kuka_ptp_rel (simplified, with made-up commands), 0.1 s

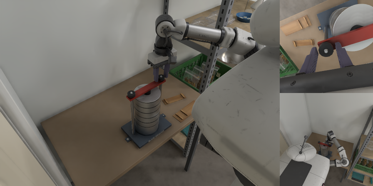R joints 79 106 -66 123 -63 101 56, 587 -80 287, -1 1 -100, 11 99 1, 41. Torso joints 676. Base. Camera 116 394 809, 58 -44 -68, -62 -79 -2

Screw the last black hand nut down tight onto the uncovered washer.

PTP_REL {A1 -0.36, A2 -0.32, A3 0.05, A4 -0.15, A5 -0.11, A6 0.51, A7 -11.10}
